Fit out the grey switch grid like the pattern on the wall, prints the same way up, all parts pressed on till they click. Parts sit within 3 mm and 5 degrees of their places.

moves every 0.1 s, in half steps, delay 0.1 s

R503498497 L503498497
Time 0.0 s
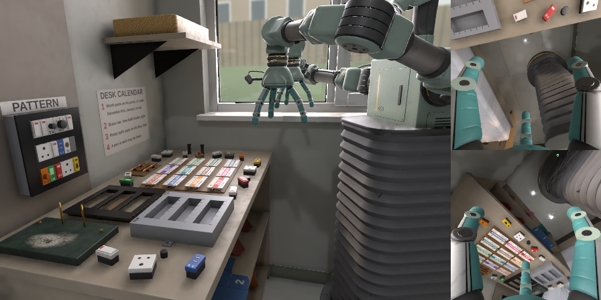C514 R568528560500600500506500400142t500418647i571541647m429541647e592496620 L537530471500600500493500600142t500582647i571459647m429459647e571475409

B501499503
B505495512
B510489525
R498498501 B515483538
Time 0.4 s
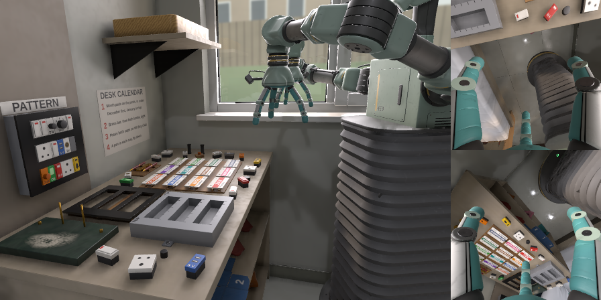C514 R565527558500600500510500400142t500418647i571541647m429541647e586496619 L537529468500600500490500600142t500582647i571459647m429459647e572475408

B520478549
B524474559
L501498502 B528471568
B530469575
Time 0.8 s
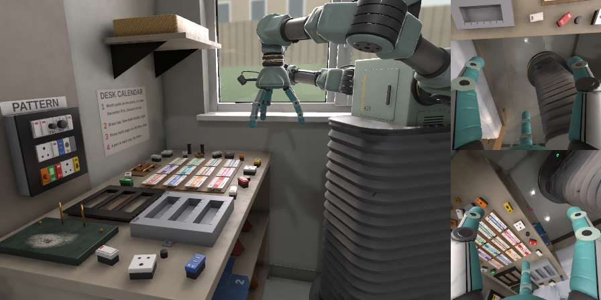C514 R544528552500600500525500403142t500418647i571541647m429541647e556496615 L531530458500600500474500597142t500582647i571459647m429459647e576475404

B533467580
B534466582
B534466582
B533467580
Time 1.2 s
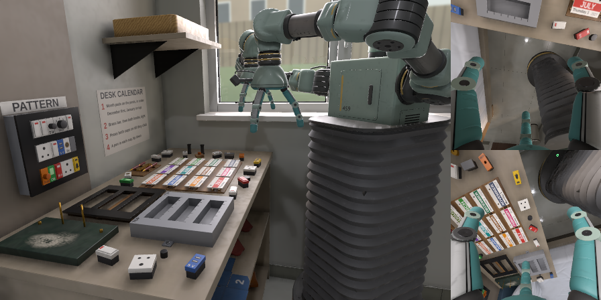C514 R518528536501600500547500412142t500418647i571541647m429541647e516496600 L527530442500600500453500588142t500582647i571459647m429459647e584475400

B531469576
L506496498 B528471569
B525474561
B521477552
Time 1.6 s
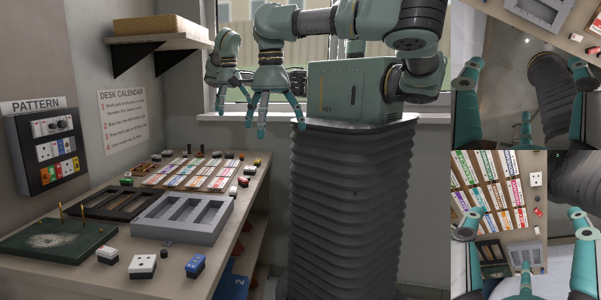C514 R499528518501600500564500423142t500418647i571541647m429541647e484496580 L527530428500600500436500577142t500582647i571459647m429459647e591475397

B516482541
B511488529
B506494516
hold
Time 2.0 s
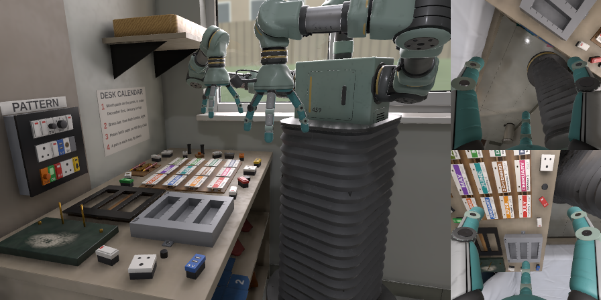C514 R492528509501600500570500429142t500418647i571541647m429541647e471496569 L528530421500600500429500571142t500582647i571459647m429459647e595475397

hold
hold
hold
hold
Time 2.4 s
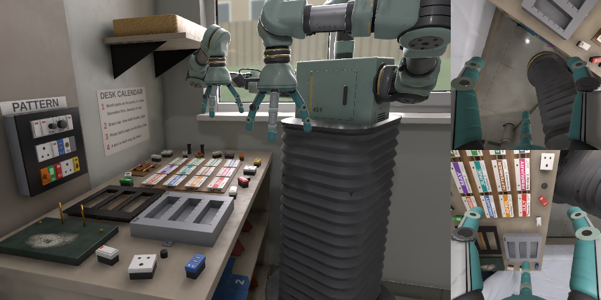C514 R493528509500600500570500429142t500418647i571541647m429541647e472496570 L528529422500600500429500571142t500582647i571459647m429459647e594475397

hold
hold
hold
hold
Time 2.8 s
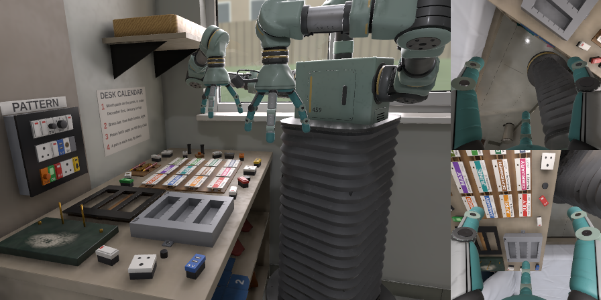C514 R492528509500600500570500429142t500418647i571541647m429541647e471496570 L528530421500600500429500571142t500582647i571459647m429459647e594475397

hold
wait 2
R502506499e499510498 L504508501e496512501
R504522501e499526498 L504524501e496528501
R504542501e499546498 L504544501e496548501
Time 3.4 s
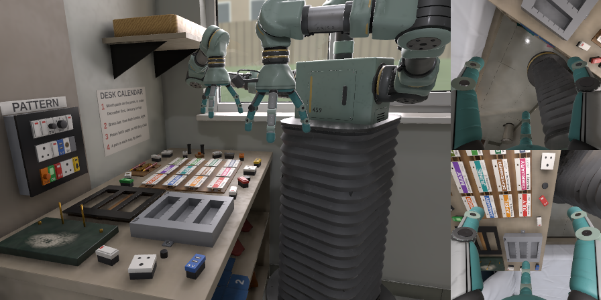C514 R492529509500600500570500429142t500418647i571541647m429541647e471497570 L528531422500600500429500571142t500582647i571459647m429459647e594476397

R504560501e499562498 L504560499e496562499
R502568499e499568498 L502566499e496568499
R502566499e499566498 L502566499e496566499
R504558499e499560498 L502558501e496562501
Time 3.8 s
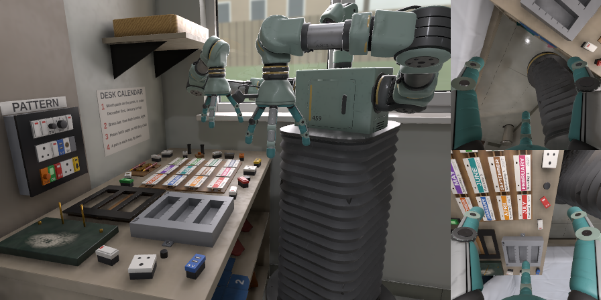C514 R492539509500600500570500429142t500418647i571541647m429541647e471507570 L528541421500600500429500571142t500582647i571459647m429459647e594486397

R504550501e499556496 L504552501e497558503
R504538501e501546496 L504538501e497548505
hold
hold
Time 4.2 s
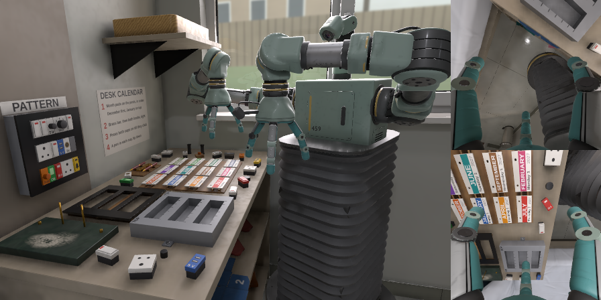C514 R492546509500600500570500429142t500418647i571541647m429541647e472514570 L528548421500600500429500571142t500582647i571459647m429459647e594493397

hold
hold
hold
R501500502500502500500t500506500i495497500m505497500
R495502506500506500500t500512500i490494500m510494500
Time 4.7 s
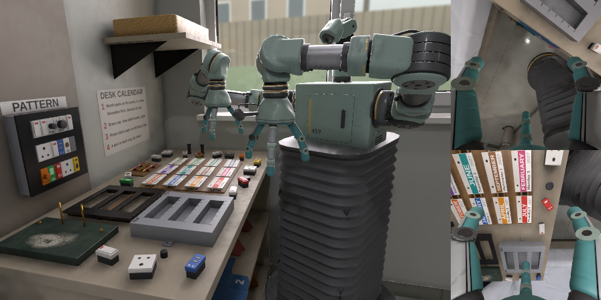C514 R492546509500600500570500429142t500420647i569540647m431540647e472515570 L528548421500600500429500571142t500582647i571459647m429459647e594494397

R482516518500518500500t500511500i490494500m510494500
R464534533500532500500t500509499i491495499m509495499
R437560556500554500500t500506500i491495500m509495500
R414582577500572500500t500505500i490495500m510495500
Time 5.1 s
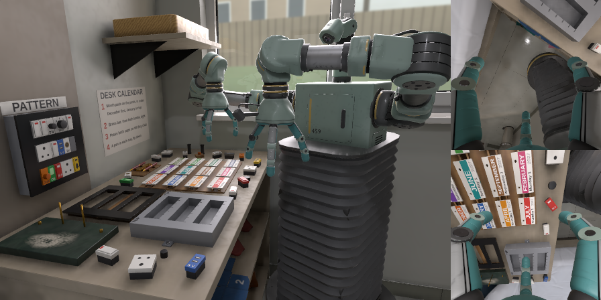C514 R488551513501600500560499420115t500433647i556532647m444533647e473518576 L528548421500600500429500571142t500582647i571459647m429459647e594494397

R399598596501584502500t500506500i490494500m510494500
R392606609501592502500t500507500i490494500m510494500
R391608617501594502500t500508500i490494500m510494500
R388606624501596502500t500508500i490494500m510494500
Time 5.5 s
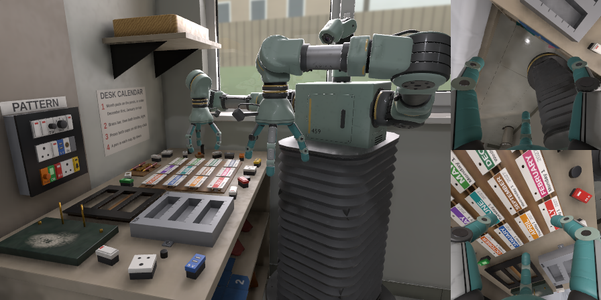C514 R471567528501600500518499402091t500442647i544526647m456526647e481526595 L528548422500600500429500571142t500582647i571459647m429459647e594494397

R391596632502596501500t500508500i496498500m504498500 L504500499
R392580638502596501500t500508500i496498500m504498500
R397556645501596502500t500508500
R400534648501596502500t500503500i494496499m506496499
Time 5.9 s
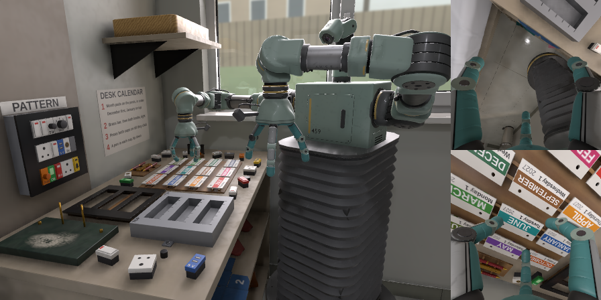C514 R454581548501600500467500406075t500452647i538522647m462522647e490525608 L528548421500600500429500571142t500582647i571459647m429459647e595494397

R404516655501598502500t500518496i475486492m525486492
R409504658501598502500t500504499i496498499m504498499
R412498663501598502500t500500501i507504501m493504501
R418496668502596501500t500494502
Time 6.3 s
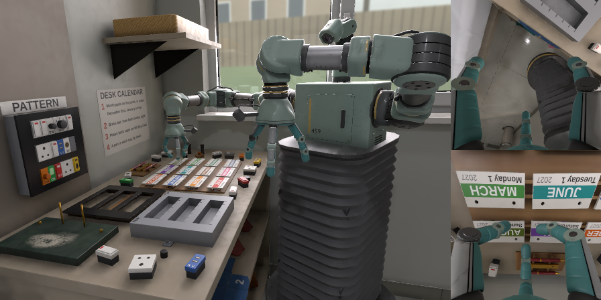C514 R439583572501600499424500435057t500459646i530517645m470517645e496523614 L528548421500600500429500571142t500582647i571459647m429459647e595494397

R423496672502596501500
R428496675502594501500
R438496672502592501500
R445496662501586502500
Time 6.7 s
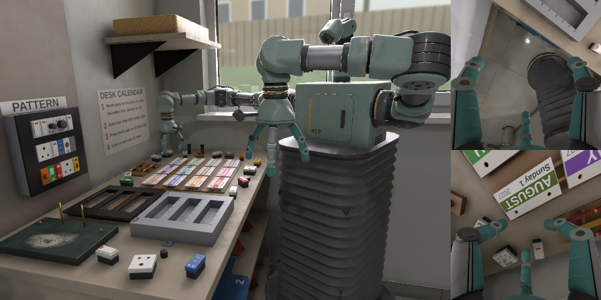C514 R427583599501600499402501480070t500457647i537522646m463522646e496523614 L528548421500600500429500571142t500582647i571459647m429459647e595494397

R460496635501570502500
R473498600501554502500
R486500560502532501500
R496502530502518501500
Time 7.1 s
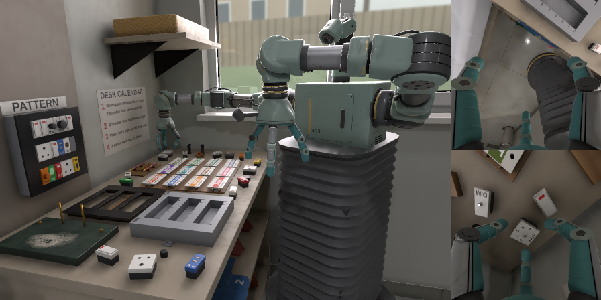C514 R421583617500600499401500514070t500457647i537522646m463522646e492525610 L528548421500600500429500571142t500582647i571459647m429459647e595494397

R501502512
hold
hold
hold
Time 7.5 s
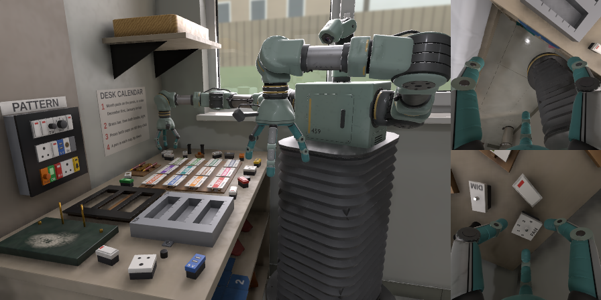C514 R421584619500600500401500517070t500457647i537522646m463522646e491525609 L528548421500600500429500571142t500582647i571459647m429459647e595494397

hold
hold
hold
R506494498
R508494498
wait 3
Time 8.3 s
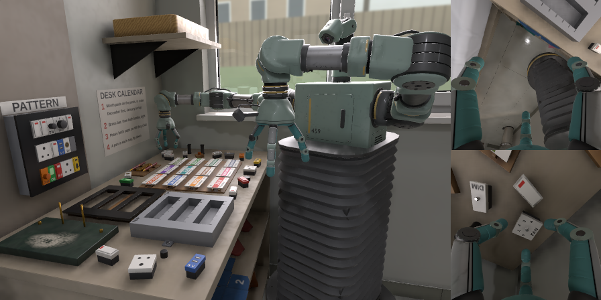C514 R421583619500600500401500517070t500457647i537522646m463522646e492525610 L528548421500600500429500571142t500582647i571459647m429459647e595494397

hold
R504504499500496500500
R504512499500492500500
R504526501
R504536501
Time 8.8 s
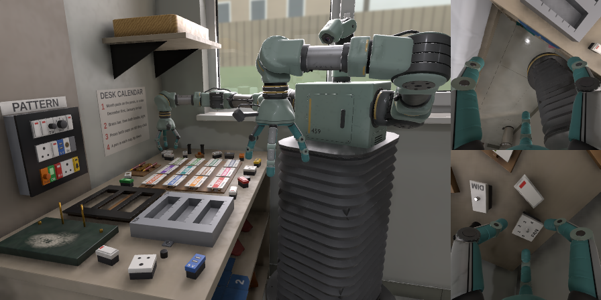C514 R421585619500600500401500514070t500457647i537522646m463522646e492525610 L528548421500600500429500571142t500582647i571459647m429459647e595494397

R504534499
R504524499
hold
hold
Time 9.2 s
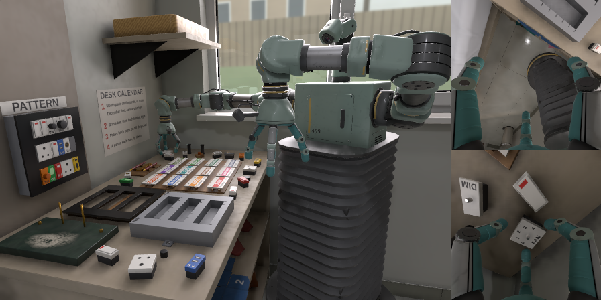C514 R421590619500600500401500513070t500457647i537522646m463522646e492526610 L528548421500600500429500571142t500582647i571459647m429459647e595494397

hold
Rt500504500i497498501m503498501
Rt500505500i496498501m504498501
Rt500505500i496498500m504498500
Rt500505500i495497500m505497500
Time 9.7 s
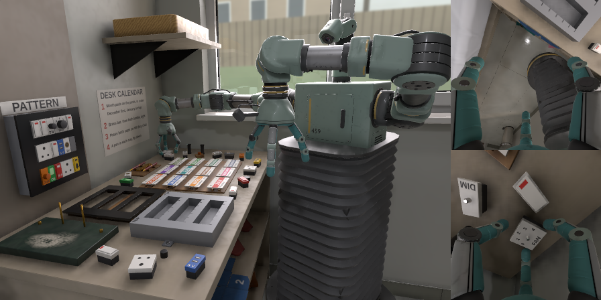C514 R421590619500600500401500513063t500461647i534520647m465520647e492526610 L528548421500600500429500571142t500582647i571459647m429459647e595494397

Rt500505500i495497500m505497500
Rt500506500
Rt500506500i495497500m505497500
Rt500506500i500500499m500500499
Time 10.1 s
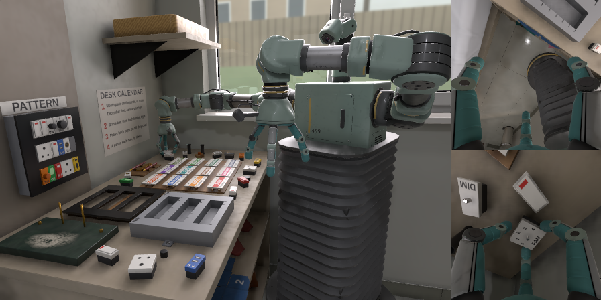C514 R421590619500600500401500513053t500467647i531517647m469517647e492526610 L528548421500600500429500571142t500582647i571459647m429459647e595494397

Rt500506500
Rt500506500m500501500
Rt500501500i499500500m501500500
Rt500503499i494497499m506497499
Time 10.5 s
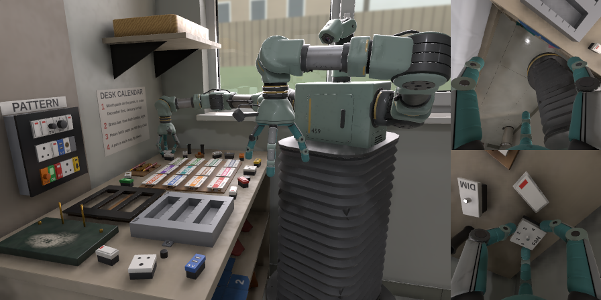C514 R421590619500600500401500513049t500474647i531518646m469518647e492526610 L528548421500600500429500571142t500582647i571459647m429459647e595494397

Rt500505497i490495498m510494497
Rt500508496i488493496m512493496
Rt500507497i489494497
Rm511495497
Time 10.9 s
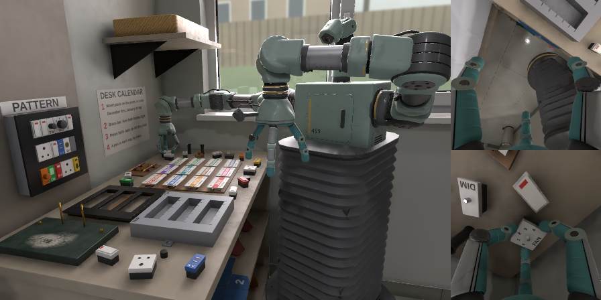C514 R421590619500600500401500513045t500475646i529516646m470516646e492526610 L528548421500600500429500571142t500582647i571459647m429459647e595494397

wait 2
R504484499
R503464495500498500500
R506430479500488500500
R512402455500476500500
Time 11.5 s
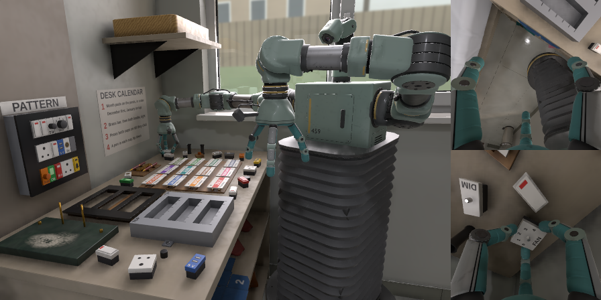C514 R421588618500600500401500513045t500475646i529516646m470516646e492525610 L528548421500600500429500571142t500582647i571459647m429459647e595494397

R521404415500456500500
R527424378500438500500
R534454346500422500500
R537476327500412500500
